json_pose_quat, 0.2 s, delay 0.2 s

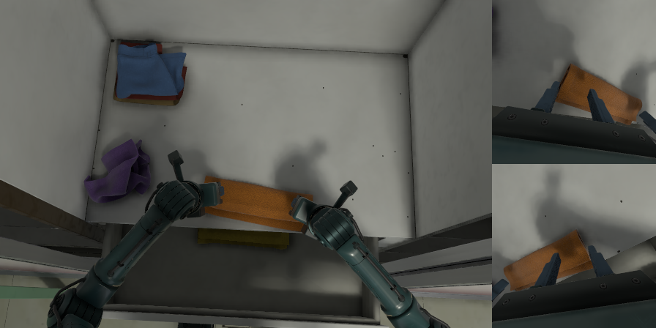R 439 -130 835, 34 11 -93, -35 -91 -24, 53. L 468 103 836, 29 -21 -93, 8 -97 24, 54. Base. Camera 237 15 1916, 27 0 -96, 5 -100 1
{"right": {"position": [0.439, -0.130, 0.835], "rotation": [0.090, -0.964, 0.195, -0.159], "gripper": 0.053}, "left": {"position": [0.468, 0.103, 0.836], "rotation": [0.116, 0.981, 0.059, 0.141], "gripper": 0.054}, "base": [0.000, 0.000, 0.000]}

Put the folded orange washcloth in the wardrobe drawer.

{"right": {"position": [0.445, -0.131, 0.828], "rotation": [0.065, -0.978, 0.092, -0.173]}, "left": {"position": [0.474, 0.103, 0.830], "rotation": [0.094, 0.982, -0.044, 0.160]}}
